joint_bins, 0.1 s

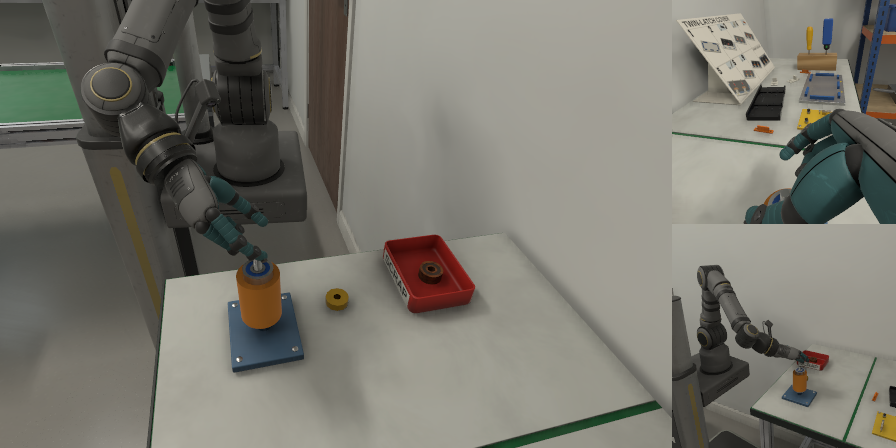R joints 90 5 -20 119 74 54 -49, 93 -422 164, 74 -1 -67, -1 -100 0, 33, tips 13 9 104, 13 71 105, 5 37 62. Torso joints 451. Camera 116 -794 467, 14 78 -61, 99 -14 4

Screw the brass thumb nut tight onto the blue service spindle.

121 126 133 125 112 124 129 103 128 128 128 128 128 128 128 128 128 128
